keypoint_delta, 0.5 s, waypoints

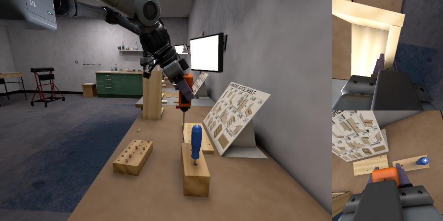R 81 98 551, 57 81 12, -5 18 -98, 46. L -130 89 1133, -3 96 -29, -100 -1 7, 22. Base. Camera 1227, 1 28 96, 100 -2 0

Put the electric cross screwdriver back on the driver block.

R529526478497514458498491476 L500499500523500498480500500 B500500500
